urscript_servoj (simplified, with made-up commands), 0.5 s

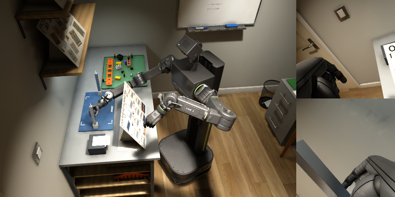R joints 45 30 -37 63 109 -15 18, 731 -176 127, 41 90 -15, 91 -41 5, 11, tips 13 22 104, 13 54 106, 5 38 53, -9 36 47, -18 35 43. L joints 138 64 -112 114 91 -71 58, 500 246 343, 4 -17 -98, -100 -9 -3, 36, tips 13 -6 105, 13 -72 105, 5 -37 62, -9 -34 55, -18 -33 51. Torso joints 692. Base. Camera 903 1029 1386, -32 -65 -69, -89 46 -2
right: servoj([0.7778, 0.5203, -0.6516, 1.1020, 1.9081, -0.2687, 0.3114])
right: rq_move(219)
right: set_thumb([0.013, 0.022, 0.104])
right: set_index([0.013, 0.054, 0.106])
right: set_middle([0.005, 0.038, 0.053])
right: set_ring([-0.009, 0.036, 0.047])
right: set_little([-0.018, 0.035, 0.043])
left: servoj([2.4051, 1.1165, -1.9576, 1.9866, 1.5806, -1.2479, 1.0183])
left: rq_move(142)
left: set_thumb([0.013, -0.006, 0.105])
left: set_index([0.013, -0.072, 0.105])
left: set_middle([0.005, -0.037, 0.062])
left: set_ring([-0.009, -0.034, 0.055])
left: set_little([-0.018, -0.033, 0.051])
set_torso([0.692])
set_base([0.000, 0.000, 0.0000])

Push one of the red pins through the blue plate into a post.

right: servoj([0.7513, 0.6533, -0.6796, 1.2321, 1.8909, -0.2651, 0.4135])
right: rq_move(199)
right: set_thumb([0.013, 0.018, 0.104])
right: set_index([0.013, 0.061, 0.106])
right: set_middle([0.005, 0.036, 0.061])
right: set_ring([-0.009, 0.035, 0.053])
right: set_little([-0.017, 0.033, 0.048])
left: servoj([2.3749, 1.0178, -1.9354, 1.9419, 1.5752, -1.1616, 1.2057])
left: rq_move(189)
left: set_thumb([0.012, -0.017, 0.104])
left: set_index([0.013, -0.060, 0.105])
left: set_middle([0.006, -0.037, 0.062])
left: set_ring([-0.009, -0.034, 0.056])
left: set_little([-0.017, -0.033, 0.050])
set_base([0.000, 0.000, 0.0003])
